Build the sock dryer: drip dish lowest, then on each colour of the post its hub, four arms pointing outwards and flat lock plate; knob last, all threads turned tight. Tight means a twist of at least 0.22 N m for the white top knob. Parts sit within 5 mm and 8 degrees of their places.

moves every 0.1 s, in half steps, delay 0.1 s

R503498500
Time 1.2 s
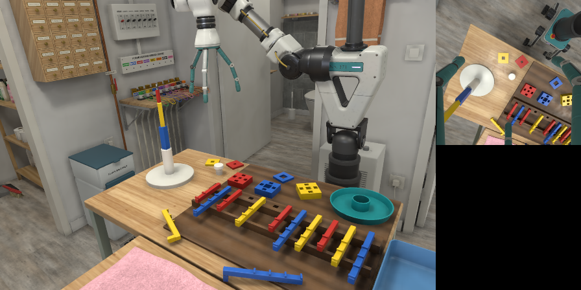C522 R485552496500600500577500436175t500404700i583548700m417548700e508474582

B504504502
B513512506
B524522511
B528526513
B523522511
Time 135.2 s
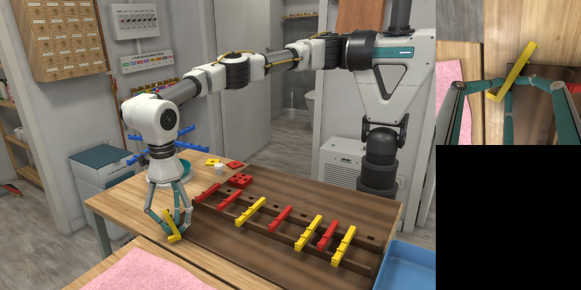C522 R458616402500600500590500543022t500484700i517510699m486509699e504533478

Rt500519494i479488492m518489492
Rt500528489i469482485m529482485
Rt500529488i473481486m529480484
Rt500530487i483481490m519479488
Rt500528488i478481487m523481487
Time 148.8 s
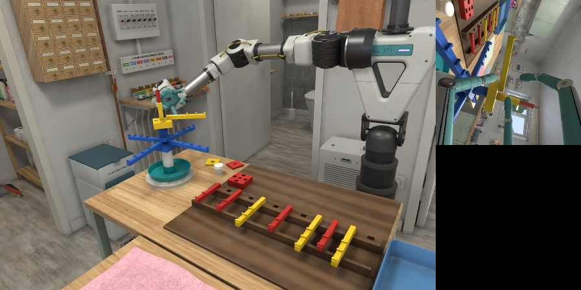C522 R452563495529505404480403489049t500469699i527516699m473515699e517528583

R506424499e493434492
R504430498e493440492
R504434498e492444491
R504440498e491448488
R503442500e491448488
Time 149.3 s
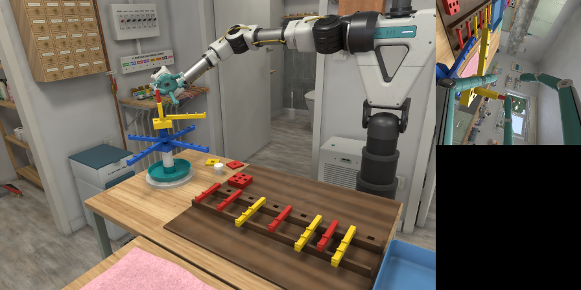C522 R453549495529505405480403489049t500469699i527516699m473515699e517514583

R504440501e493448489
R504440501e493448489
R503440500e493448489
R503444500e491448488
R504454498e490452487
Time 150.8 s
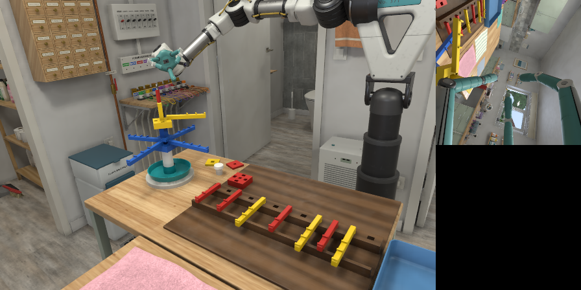C522 R452531501523511403483403485050t500469699i527516699m473515699e520485586

R533518470539482518500
R543528432548468520500
R545534411551460522500
R549538401551456525500
R550540397549454528500
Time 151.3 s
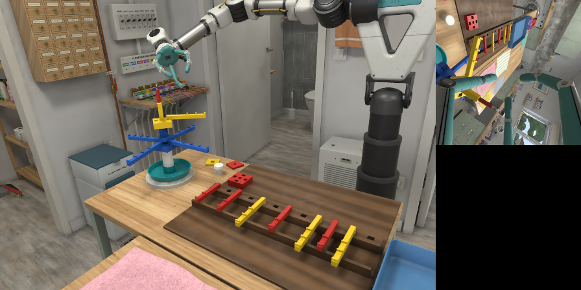C522 R460538491536542416501410456050t500469699i527516699m473515699e519483585

R553540397547454534500
R556542394547454537500
R558544390545452543500
R562546386544450547500
R564548383540450552500
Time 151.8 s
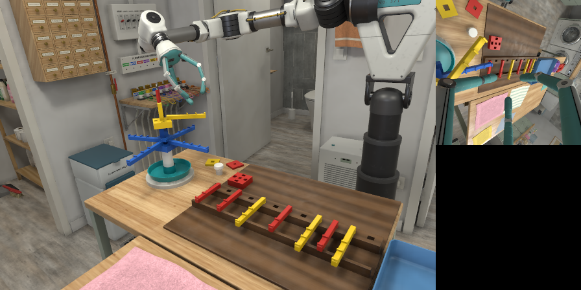C522 R473552469543578455545438436050t500469699i527516699m473515699e506504564

R567548382537450557500
R569550384531450558500
R571552388527448559500
R567554395522452556500
R560560405517454549500
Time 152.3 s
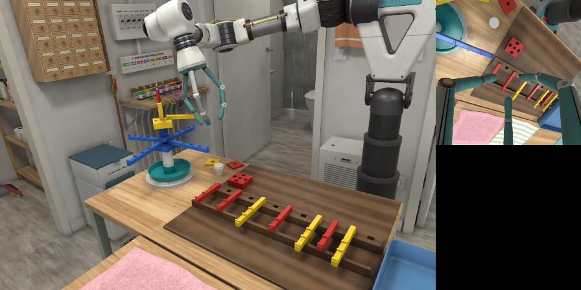C522 R485563448519597485582476448050t500469699i527516699m473515699e500510543

R549574419516464535500
R541588428516474522500
R541594428511494511500
R549594421508512506500
R561590413503526502500e517540414
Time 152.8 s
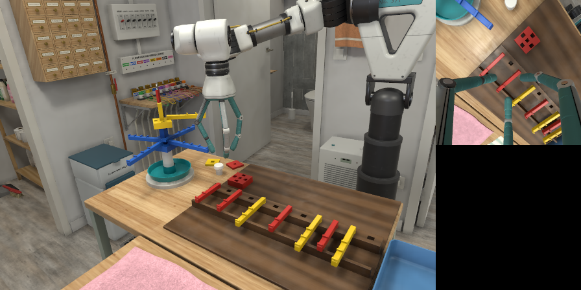C522 R494583429500600499593500463050t500469699i527516699m473515699e500519518

R569586409502532501500e524544412
R568580411500534500500
R564572418500532500500
R549556437499526502500
R537538456499518502500
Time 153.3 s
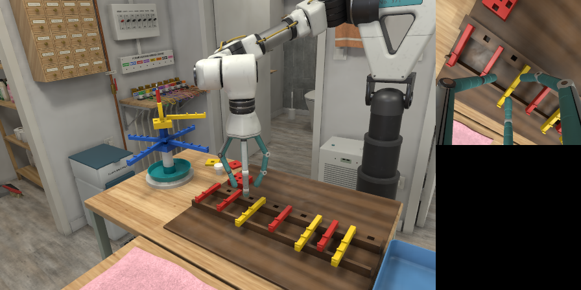C522 R507600411500600501582501443050t500469699i527516699m473515699e506528500

R521518476497510500500
hold
hold
R502498501
hold
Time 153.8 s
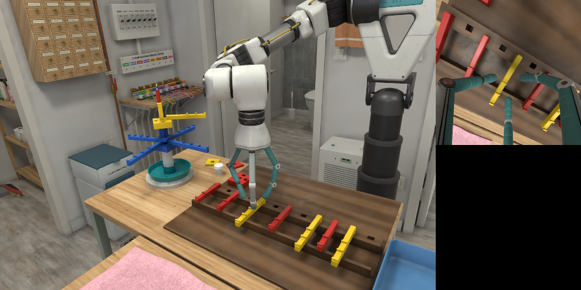C522 R509603408500600500579500439050t500469699i527516699m473515699e507529498

hold
hold
R502498501
R500498503
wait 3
R503514500t500502500i498498500m501499500
R503530500t500504500i496497500m503498500
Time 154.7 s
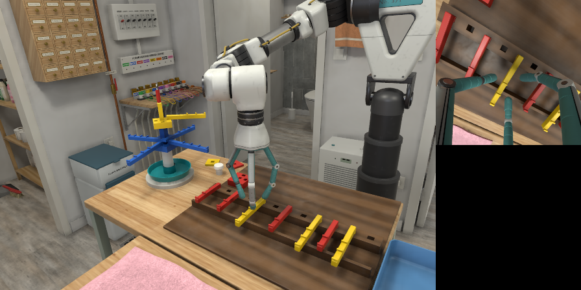C522 R509603408500600499579500439050t500469699i527516699m473515699e507529498

R503542500501500498500
R503538500t500504500i496498500m503498500
R503526500t500504500i496498500m503498500
Rt500504500i496498500m503498500
Rt500504500i496498500m503499500
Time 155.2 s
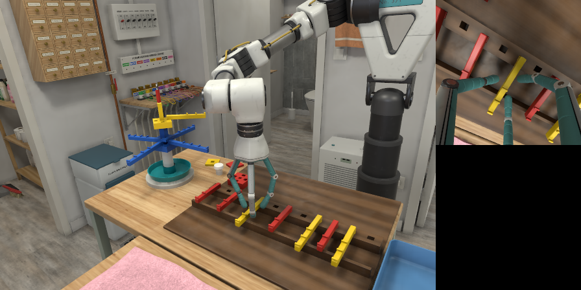C522 R509611408501600500579500439037t500475699i521512699m478513699e509532497

Rt500504500i496498500m503499500
Rt500504500i496498500m503499500
Rt500504500i496498500m503498500
Rt500504500i496498500m503498500
Rt500504500i496498500m503498500
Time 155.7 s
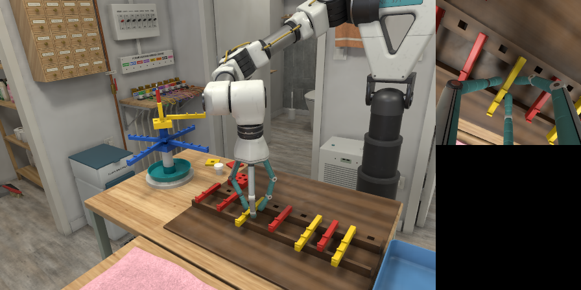C522 R509611408501600500579499439025t500481699i515509699m482510699e509532497

Rt500504500i496497500m503498501
Rt500504500i496497500
Rt500499500i500499500m503498500
Rm504498500
Rm504498500
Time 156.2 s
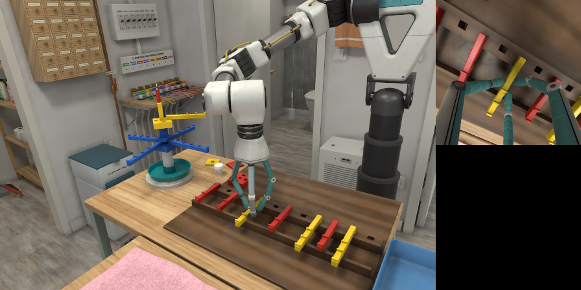C522 R509611408501600500579499439018t500485699i511507700m486508700e509532497

Rm504498500
Rm504497500
Rm504497500
Rm500499500
Rt500510497i487493495m511493495
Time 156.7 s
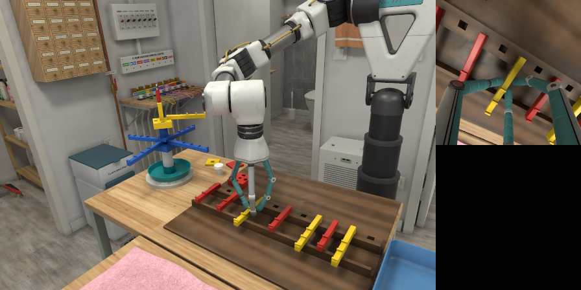C522 R509611408501600500579499439015t500483699i512507700m491505700e509532497

Rt500520492i475486488m523486488
R504496501t500527489i468481483m532481482
R504482501t500527489i477483487m527481484
R502464501i477482487m526480484
R496446505500502500500i478481487m526479484
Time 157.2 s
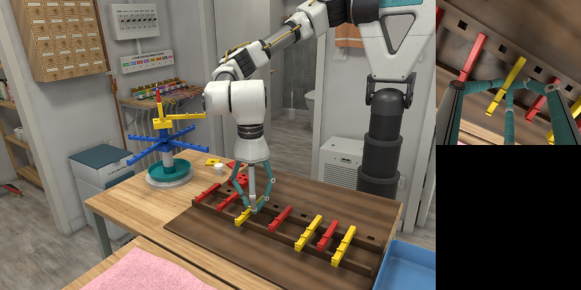C522 R509610408501600500579500439005t500486698i504505697m496505698e509532498

R489440511500504500500
R467438525502508501500
R444434540502512501500t500525490i478481487m525478484
R420428554502516501500i474483485m528481483
R404420564500520500500
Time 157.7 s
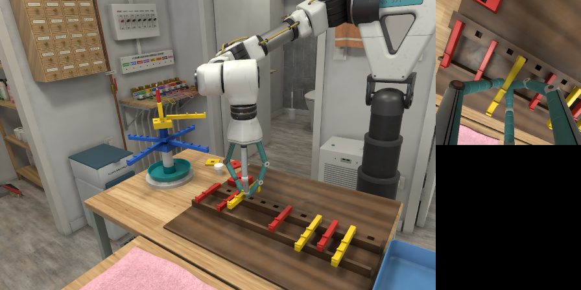C522 R502597413500600500576500435005t500486698i504505697m496505698e504525503

R397414569500522500500
R396414571502522501500
R396414571502522501500
R396412571502522501500
R396412571500524503500
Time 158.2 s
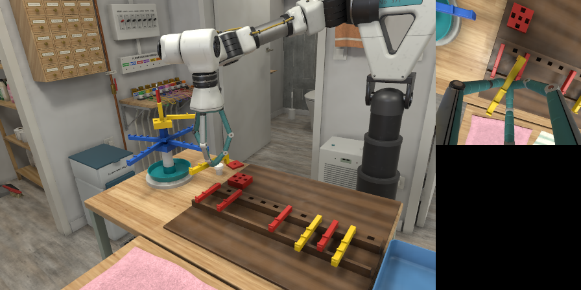C522 R482582426500600500566500425005t500486698i504505697m496505698e500517513

R395412572500522503500
R393414571500522503500
R392418573502522501500
R391428574502522501500
R385442578502524501500
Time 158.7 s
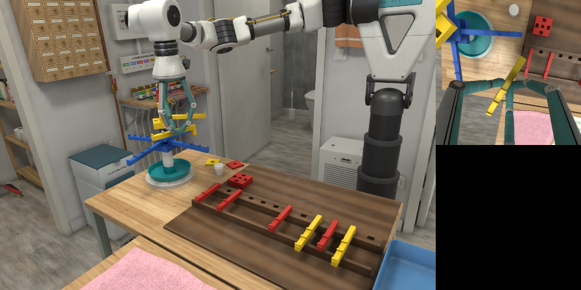C522 R456562442500600501551501414005t500486698i504505697m496505698e497506520

R380460581502524501500
R379476583500524503500
R385488588500522503500
R400496589502520504500
R430502585502516504500
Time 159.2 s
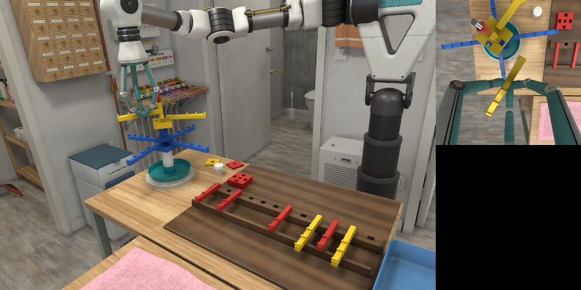C522 R430556460500600501536501407005t500486698i504505697m496505698e497498518

R463508573502512504500
R496514553500508503500
R520516533
R523512516502502501500
hold
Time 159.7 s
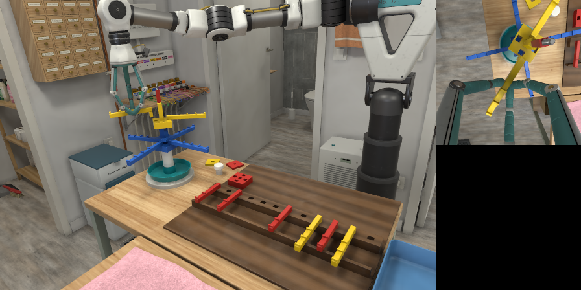C522 R423558472499600501529502404005t500486698i504505697m496505698e497499524

hold
hold
hold
hold
hold
R506496499
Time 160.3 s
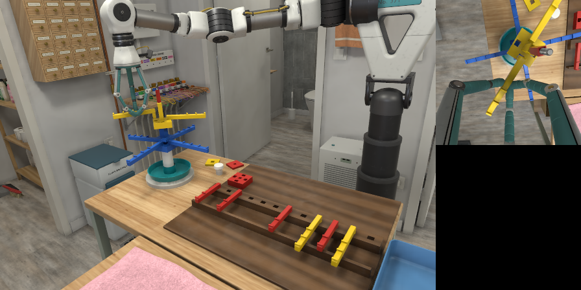C522 R425559473499600502528503404005t500486698i504505697m496505698e497500526

hold
R507496501
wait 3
R504500501499504502500
R506502502500506503500
R506508502500506503500
